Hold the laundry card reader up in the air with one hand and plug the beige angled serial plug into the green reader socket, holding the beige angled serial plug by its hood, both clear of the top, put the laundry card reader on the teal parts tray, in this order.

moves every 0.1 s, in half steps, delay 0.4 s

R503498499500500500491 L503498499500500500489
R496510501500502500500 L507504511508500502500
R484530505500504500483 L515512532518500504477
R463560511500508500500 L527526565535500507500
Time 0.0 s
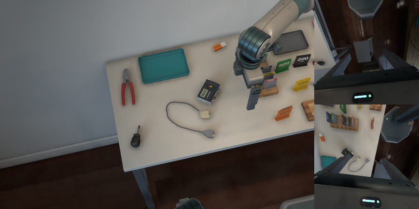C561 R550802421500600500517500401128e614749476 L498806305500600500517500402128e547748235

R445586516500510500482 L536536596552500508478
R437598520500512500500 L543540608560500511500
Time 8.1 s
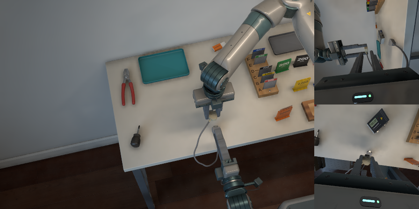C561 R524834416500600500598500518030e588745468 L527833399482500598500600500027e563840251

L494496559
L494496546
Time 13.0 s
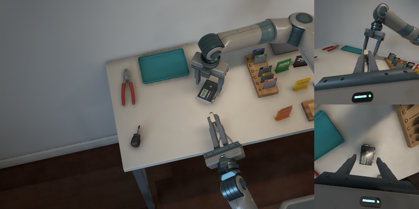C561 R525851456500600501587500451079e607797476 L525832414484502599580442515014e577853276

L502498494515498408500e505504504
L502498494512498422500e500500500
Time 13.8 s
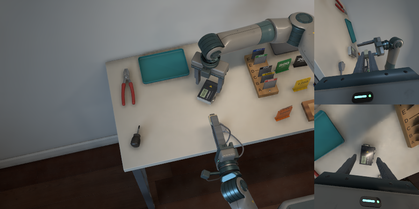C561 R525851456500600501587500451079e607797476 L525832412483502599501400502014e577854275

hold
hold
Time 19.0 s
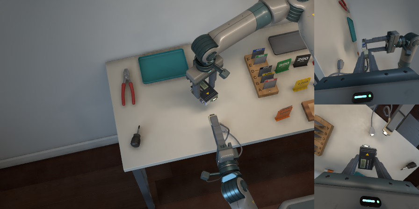C561 R519834440501600498412500452059e597756474 L525832412483502599499400502014e577854275

R507494473
hold
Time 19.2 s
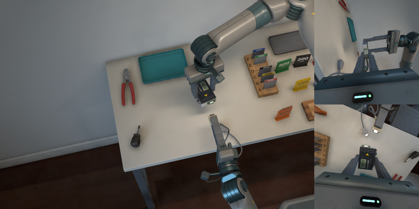C561 R518832438500600498404499473059e596754473 L525832412483502599499400502014e577854275

hold
hold
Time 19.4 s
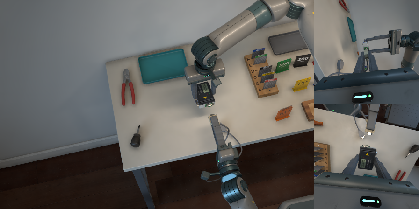C561 R519831434500600498401499483059e595751472 L525832412483502599500400502014e577854275

R504496493
R504494489
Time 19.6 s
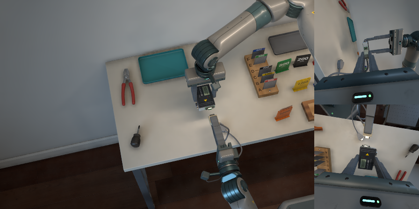C561 R519831433500600498401500484059e594750472 L525832412483502599499400502014e577854275

R504492480499500502500
R505492477
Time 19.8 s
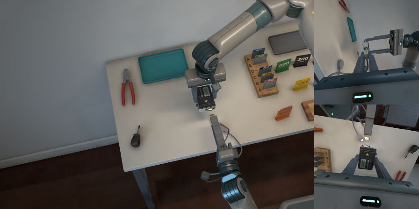C561 R519831433500600498401499484059e595751472 L525832412483502599499400502014e577854275

R507494479
R507494483
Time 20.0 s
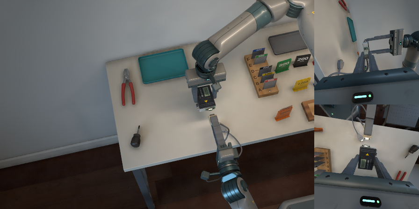C561 R519831432500600498401499484059e594750472 L525832412483502599499400502014e577854275

R506496489
hold
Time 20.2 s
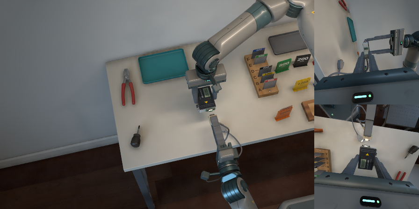C561 R519831431499600498401499483059e594750471 L525832412483502599499400502014e577854275

hold
hold
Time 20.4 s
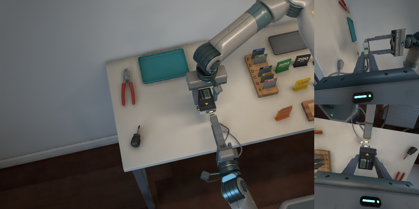C561 R519831429499600498401499484059e594749471 L525832412483502599500400502014e577854275

hold
hold
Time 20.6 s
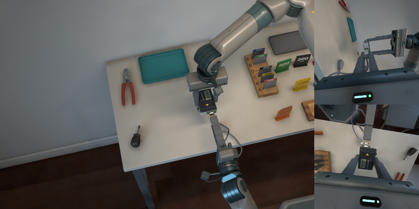C561 R520831428499600497401499484059e594749471 L525832412483502599499400502014e577854275

hold
L502496501500502500500
L503496505
L501496509
L500498513
L501498517502500501500e493486517
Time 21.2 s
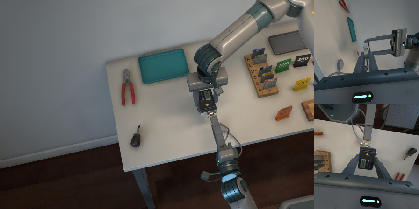C561 R520831428499600497401499484059e594749471 L525832412483502599499400502014e577854275

L500498521e487482515
L501496523e483478513
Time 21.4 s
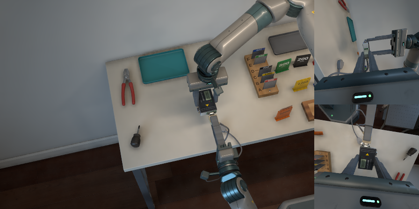C561 R520831428499600498401499484059e594749471 L525832413484502599499400502014e577853275

L500498525502500501500e480478517
L500498527
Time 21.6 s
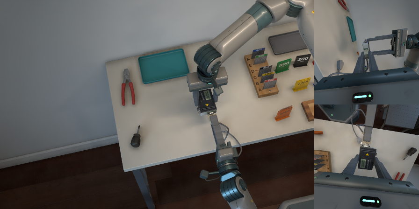C561 R519831429499600499401498484059e594748471 L524832414484502599499400502014e576853276

L500498525
L502496526e490482524
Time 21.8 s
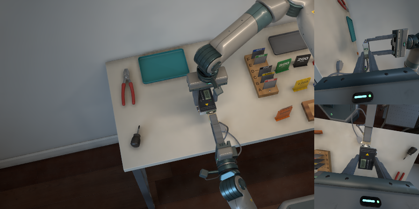C561 R519831429498600499401498483059e593748471 L524832414484501599500400501014e575851276

L503496524e488480519
Le488480519
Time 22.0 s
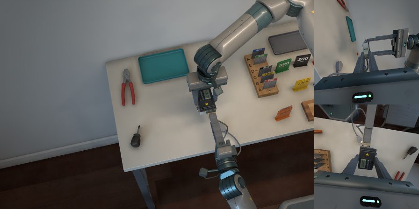C561 R519831430498600500401498484059e593748471 L524832416484501599500400501014e574850276

hold
L503496516e489484515
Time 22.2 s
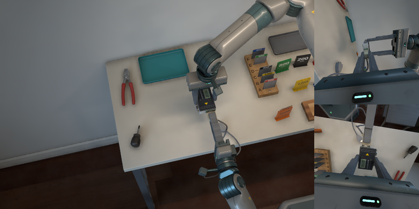C561 R519831431498600501401498484059e593748471 L524832416484500599500400500014e574850276

L505494510e485482508
L505494504e485484500
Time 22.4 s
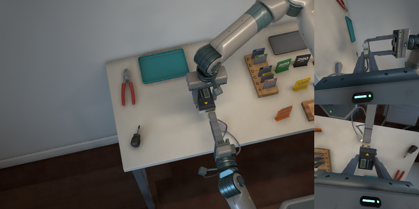C561 R519831431498600502401498484059e593747471 L524832417484500599500400500014e573849276

L508492496498500499500
L507494492
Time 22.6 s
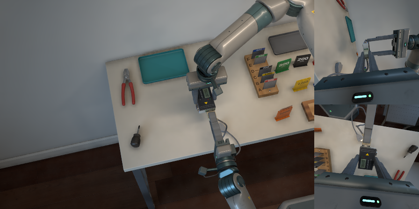C561 R519831431498600502401498484059e593747471 L524832417484500599500400500014e572849275

L507494490498500499500
L507494492
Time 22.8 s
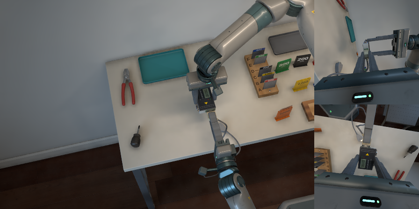C561 R519831430498600501401498484059e593748471 L524832416484500599500400500014e571848274

L504496493
L504496495
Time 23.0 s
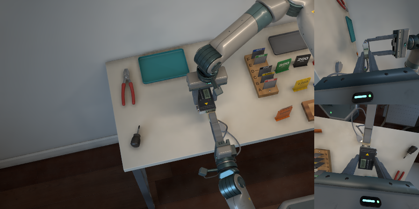C561 R519831429498600499401498484059e593748471 L524832415484501599499400501014e571848273

hold
R503496499
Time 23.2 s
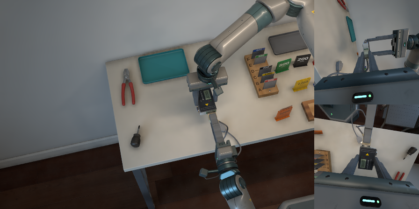C561 R520831429499600498401498484059e594748471 L524832414484502599499400501014e571848272

hold
hold
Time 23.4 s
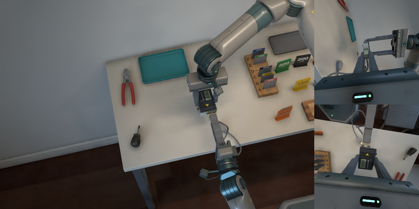C561 R520831428499600497401499484059e594748471 L524832414484502599499400502014e571848272

L504496495
L504496493
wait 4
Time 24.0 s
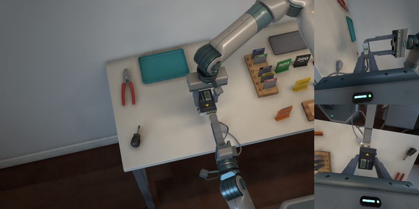C561 R520831428499600497401499484059e594749471 L524832414484502599499400502014e571848272

hold
hold
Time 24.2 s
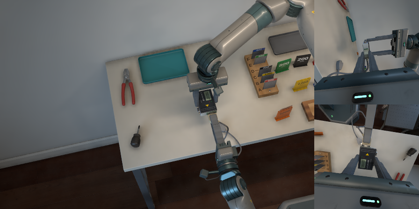C561 R520831428499600497401499484059e594749471 L525832414484502599499400502014e571848271

hold
L503498497
L504498501500500500520
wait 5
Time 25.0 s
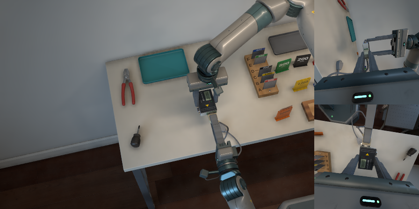C561 R520831428499600497401499484059e594748471 L524832414484502599499400502031e571848272

L503496497
L505496485
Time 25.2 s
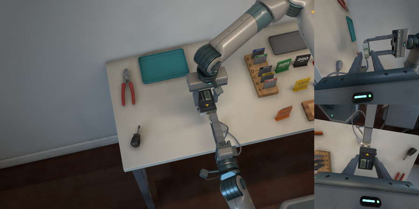C561 R520831428499600497401499484059e594748471 L525832414484502599499400502034e571848272

R502496501 L508496467499500502500
R501496509 L512494443499500504500
R498498525500502500500 L514488423499500508500
R490502545500512500500 L517478409498502514500
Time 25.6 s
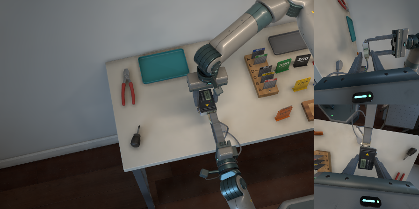C561 R520831428499600497401499484059e594748471 L525832413484502599499400502034e571848271

R479506567500526500500 L519470403497502522500e494498408
R464512581502546501500e494512500 L519462401495502528500e489490404
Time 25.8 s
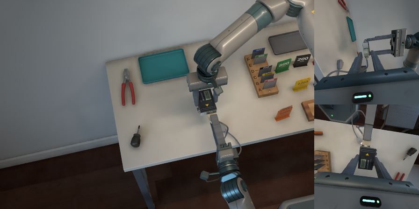C561 R519831429499600497401499484059e594749471 L525832410484502599500400502034e572849268

R455516588502562501500 L519460401496502532500e489484402
R450520591502572501500 L519460407497502530500e489480408
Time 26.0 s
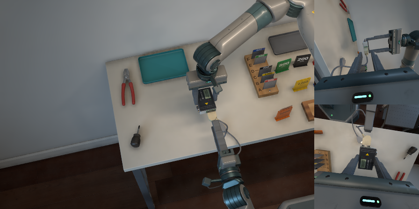C561 R518831433499600497401499487059e595750472 L527830400484502599504400503034e572851261

R447518594502576501500 L518464418497502528500e491478417
R447520594504576501500 L516472438498502520500e492480439
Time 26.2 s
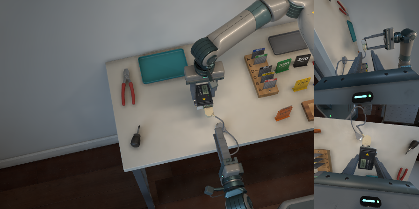C561 R515833440499600497400499501059e595752472 L528827392484502599513401505034e572851253

R447520594504576501500 L512480457498502514500e494484458
R445520594504576501500 Le495488477
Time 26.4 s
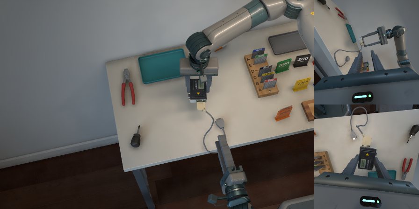C561 R511834446499600497401499517059e593752472 L529825386484502599520402506034e571850245

R445520594502576501500 L503494490501500504500
R445520594502578501500 L503496497
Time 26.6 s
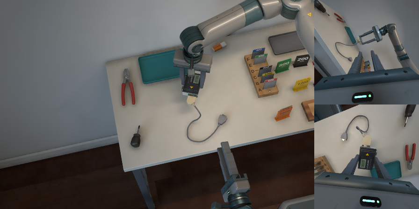C561 R506837456499600498410500544059e590750470 L530822379484502599528404507034e571848238

R445520594502578501500
R445518592504576501500
